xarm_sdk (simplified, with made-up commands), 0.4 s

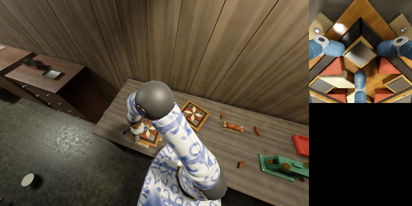R 209 363 821, 1 0 -100, 97 26 1, 48, tips 0 -32 132, 28 16 133, -28 16 133. Base. Camera 7 175 1583, 52 19 -83, 34 -94 0
arm.set_servo_cartesian([209.0, 362.9, 821.1, 179.4, -0.1, 105.1])
arm.set_gripper_position(288)
arm.move_thumb(0.0, -31.6, 132.2)
arm.move_index(27.9, 16.4, 133.1)
arm.move_middle(-28.1, 15.8, 133.2)
base.move(0.0, 0.0, 0.0)

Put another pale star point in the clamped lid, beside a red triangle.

arm.set_servo_cartesian([246.0, 373.7, 849.2, 179.6, -0.1, 99.4])
arm.set_gripper_position(260)
arm.move_thumb(0.0, -30.6, 132.2)
arm.move_index(25.4, 14.9, 132.1)
arm.move_middle(-25.6, 14.8, 132.2)
